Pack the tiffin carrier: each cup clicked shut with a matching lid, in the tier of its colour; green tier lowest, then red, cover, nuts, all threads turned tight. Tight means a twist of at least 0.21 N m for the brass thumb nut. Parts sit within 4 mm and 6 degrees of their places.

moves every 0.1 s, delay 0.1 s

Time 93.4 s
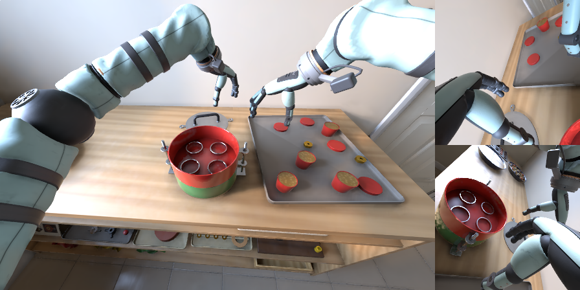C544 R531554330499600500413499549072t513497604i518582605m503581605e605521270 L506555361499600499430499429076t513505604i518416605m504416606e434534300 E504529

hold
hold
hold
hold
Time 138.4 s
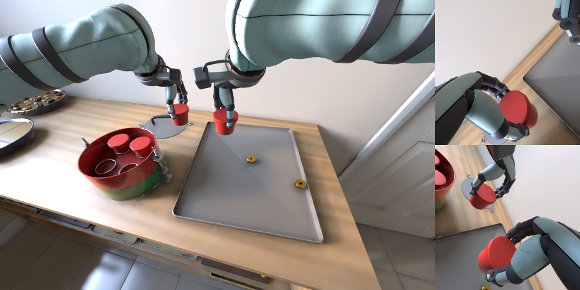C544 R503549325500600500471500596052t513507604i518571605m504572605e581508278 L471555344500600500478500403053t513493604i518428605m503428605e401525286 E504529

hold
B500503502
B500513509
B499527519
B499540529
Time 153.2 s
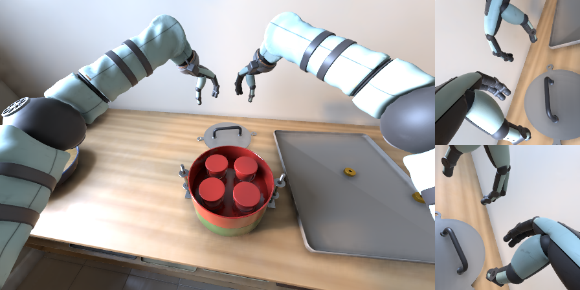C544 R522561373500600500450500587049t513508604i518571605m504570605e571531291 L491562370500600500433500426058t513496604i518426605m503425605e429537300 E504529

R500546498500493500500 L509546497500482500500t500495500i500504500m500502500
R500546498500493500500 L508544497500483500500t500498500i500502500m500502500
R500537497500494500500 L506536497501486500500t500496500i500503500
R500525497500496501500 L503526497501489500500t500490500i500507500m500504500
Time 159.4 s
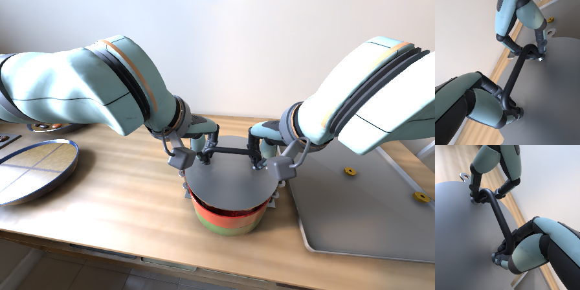C544 R519560300500600500462500592003t513530604i517546605m504546606e602512267 L493560303500600500439501421004t513470604i514452606m504455605e404523286 E504529

R501502500500499500500 L499503499
R501505501500498500500 L499506499500499500500
R500505500t500518493m500492496 L500505499500498500500
R500503499 L500503499
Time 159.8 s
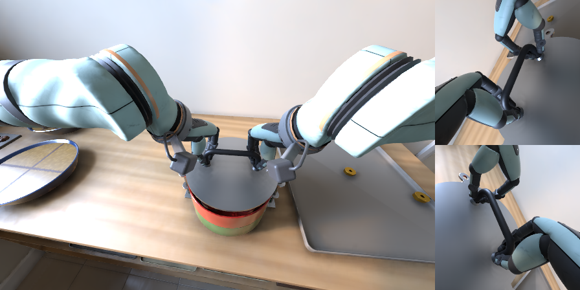C544 R519562300500600500460500592003t513530604i517546605m504546606e603513267 L493562303500600500440501420004t513470604i514452606m504455605e404523287 E504529

L499501499
hold
hold
R501500499500501500500 L500500500500501500500t500480492
R501501499500502500500 L500501501500502501500
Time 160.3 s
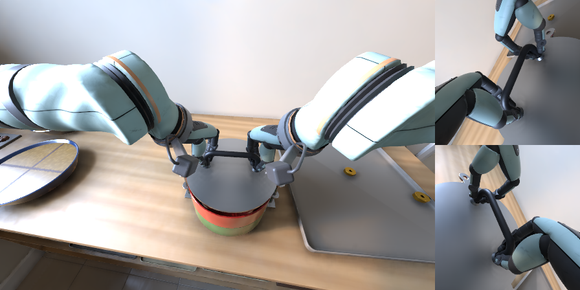C544 R519563300500600500460500592003t513530604i517546605m503545606e603513268 L493563303500600500440501420004t513470604i514452606m504455605e404524287 E504529

R500502498 L500502501
R500503498 L499503500
R501505499 L499505499
R501506499 L499507499
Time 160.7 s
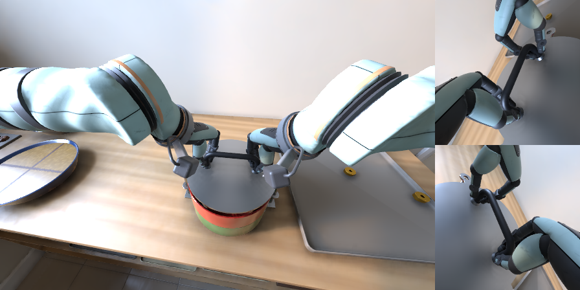C544 R519564300500600500462500593003t513530604i517546605m503545606e602514268 L493564304500600500439500421004t512470604i514452606m504454605e404525287 E504529

R500507499 L499508499
R500508499 L499508499
R501505499 L499505499
hold
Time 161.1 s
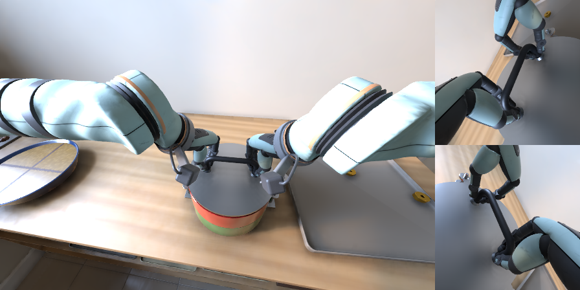C544 R519568300500600500462500593003t513530604i517546605m503545606e602515270 L493568304500600500439500421004t512470604i514452606m504454605e404527288 E504529

hold
R500499499 L499500499t500482493i502515494
Lt499487495i503509496m500503498
Lt499503501i503494502m499491502
Lt499524502i503471502m500477503
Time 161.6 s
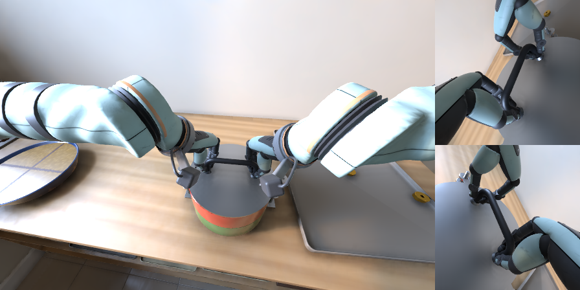C544 R519569300500600500462500593003t513530604i517546605m503545606e602516270 L493569304500600500439500421004t512470604i516452606m504454605e404527288 E504529

Lt499533501i502466500m500461501
Lt501534498i502474498m502469499
Lt502522497i501484497
Li501490497m502491497
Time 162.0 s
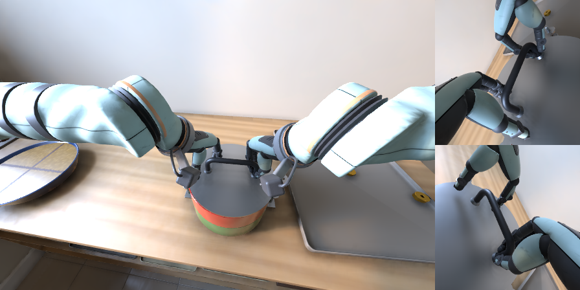C544 R519569300500600500462500593003t512530604i517546605m503545606e602516270 L493569304500600500439500421067t511500606i519420607m504420608e404527288 E504529

hold
R500499498t500518493m501492496
Rt500516494i500492497m501493496 Lm500498500
R500499499t499502500i501507502m500503500
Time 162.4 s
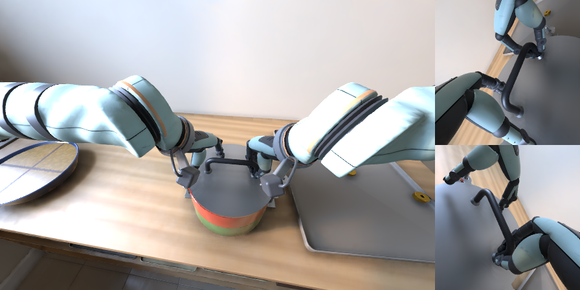C544 R519569300500600500462500593003t512530604i517546605m503545606e602516270 L493569304500600500439500421081t513510603i520412605m506411605e404527288 E504529

Rt500484502i502523503m500516502
Rt499470501i502533501m500534502
Rt501464498i502534497m502536500
Rt501474497i501522496
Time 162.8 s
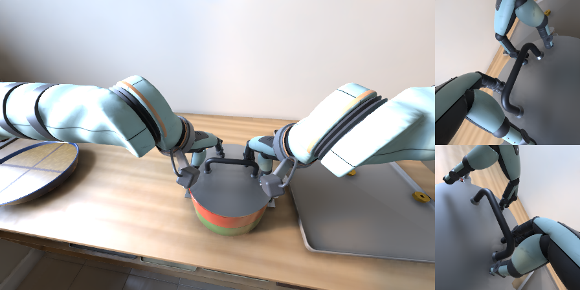C544 R519569300500600500462500593048t512510606i520572608m503569608e602516270 L493569304500600500439500421081t513510603i520412605m506410605e404527288 E504529

Ri500512497m502514497
Rt500494499i500504499
hold
hold
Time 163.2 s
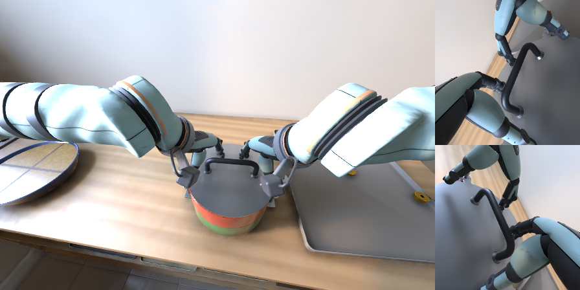C544 R519569300500600500462500592080t512490603i520589604m505589605e602516270 L493569304500600500439500421081t513510603i520412605m506410605e404527288 E504529

hold
R501487506500499500500t500503501i500494501m500496500 L500488506500498500500t499492501i500504500m500504500
R502477515500498500500t500508501i500489501m500491500 L499478515500495500500t499487501i500509500m500510500
R504480531500498500500t500511501i500487500m500487500 L498480530500493500500t500485501i500511500m500513500
R506487545500498500500t500513500i500489500m500488500 L497486544500492499500t500488500i500508499m500512500
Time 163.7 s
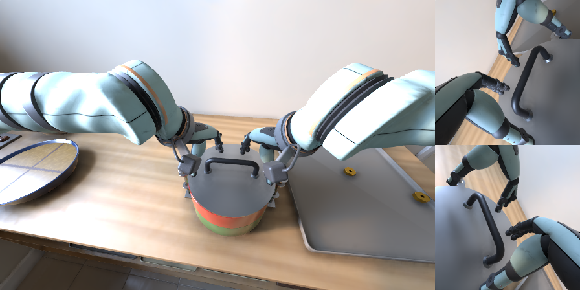C544 R520564304500600500461500592078t512493604i520582606m505585605e603515269 L492564307499600500442500419075t513503604i520417606m505414605e404525288 E504529

R507491553500498500500t500511500i500495500m500488500 L496491552500492499500t500495500i500509499m500512500
R507491554501497500500t500505500i500495500m500495500 L495492553501492500500t500495500i500504500m500505500
R508491553501497500500t500505500i500496500m500495500 L495491552501491500500i500505500m500505500
R508491552501498500500t500506500i500497500m500499500 L496490551501491500500t500494500i500501500m500501500
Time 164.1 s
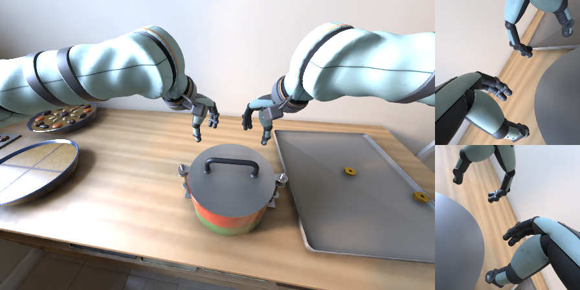C544 R523560325500600499457501590052t512506605i520572605m505571605e600520273 L491560328500600499452499412051t513493605i520429605m505429605e408527290 E504529

R507491552502498501500t500501500m500498500 L496490551501492500500t500499500i500502500m500502500
R507491553502498500500t500504500i500497500m500497500 L496491551501492500500t500495500i500503500m500503500
R507491554501498500500t501500500i500499500m500499500 L496492552502492500500t500501500i500501500m500501500
R506492552501498500500t501500500 L496492550502492500500
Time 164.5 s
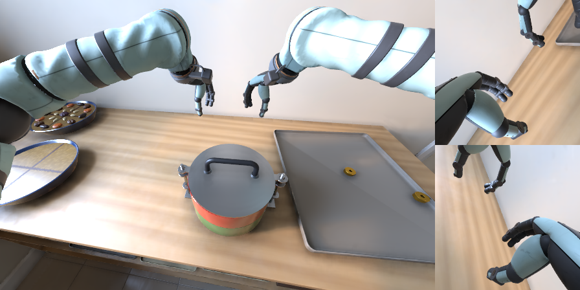C544 R526556349500600499454501589046t512510605i520568605m505569605e592524281 L489556351500600498463499407045t513489605i520431605m505431605e416528294 E504529

R505494541501498500500t500499500i500501500 L497493540501494500500
R504494529 L498494529501495500500
R502495515502499500500 L499495514
hold
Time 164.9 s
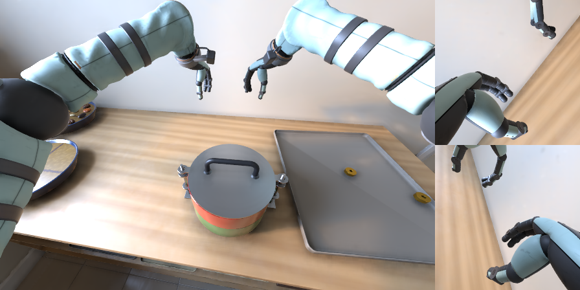C544 R528554367499600498451501587045t513510605i520568605m505569605e579528287 L487554369500600498472498404046t513489605i520432605m505431605e429529297 E504529

L500498498
hold
B500500499
B498496492
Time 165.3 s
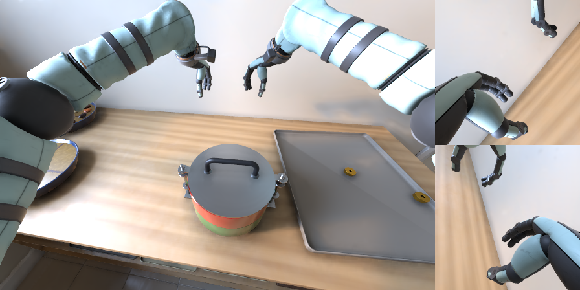C544 R528553369499600500451500587046t513510605i520568605m505569605e578528288 L487554371500600499473499404046t513490605i520432605m505431605e429529298 E504529

R500499498 B494490480
B489484466
B485479452
B482474441
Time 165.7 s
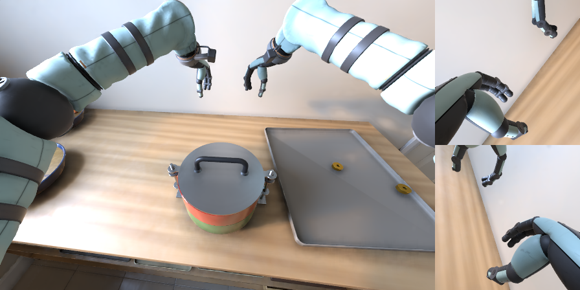C544 R529554368500600500451500587046t513510605i520568605m505569605e580528287 L488554370501600499473499404046t513490605i520432605m505431605e431529297 E504529

B479470434
B478468430
B477468428
B478469430
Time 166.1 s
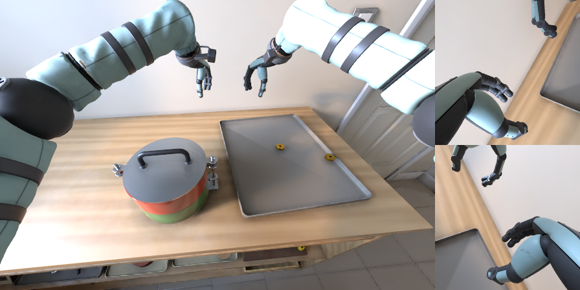C544 R528554369499600500451500587046t513510605i520568605m505569605e578528287 L487554371500600499473499404046t513490605i520432605m505431605e429529297 E504529

B479471434
B482474442
B486479453
B490485466
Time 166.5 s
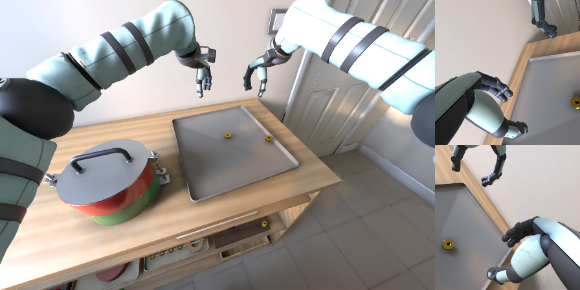C544 R528553369499600500451499587046t513510605i520568605m505569605e577528288 L487554371500600499473499404046t513490605i520432605m505431605e428529298 E504529

B494491480
hold
hold
hold
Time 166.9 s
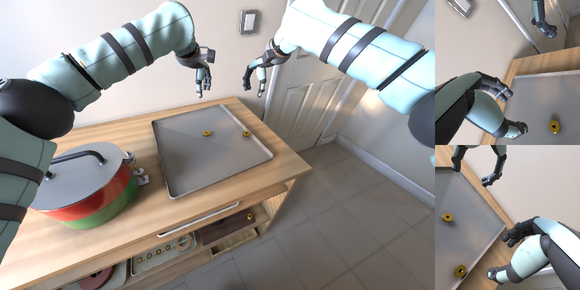C544 R528554369499600500451499587046t513510605i520568605m505569605e576528289 L487554371500600499473499404046t513490605i520432605m505431605e428529298 E504529

hold
hold
hold
hold
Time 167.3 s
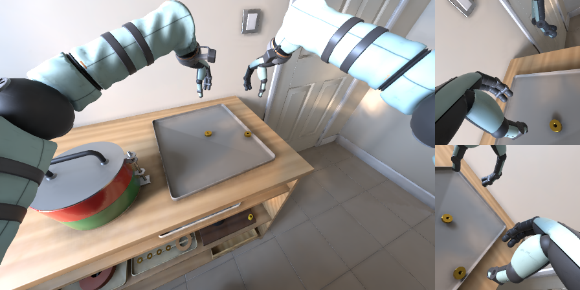C544 R528554369499600500451500587046t513510605i520568605m505569605e578528288 L487554371500600499473499404046t513490605i520432605m505431605e429529298 E504529

hold
R499510499500499500500 L499510499500497500500
R500522498500498500500 L500522498500494500500
R501534499500497500500 L501533498500491500500
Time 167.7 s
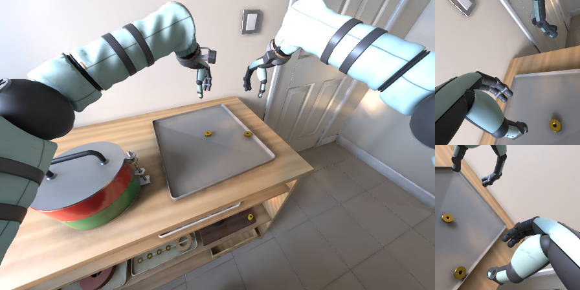C544 R528555369499600500450500587046t513510605i520568605m505569605e579529288 L487556371500600499475500403046t513490605i520432605m505431605e429530298 E504529

R501541499500496500500 L500541499500488500500
R501544499500496500500 L500545499500487500500
R500545499500496500500 L500545499500488500500
R500545499500496500500 L500544498501488500500
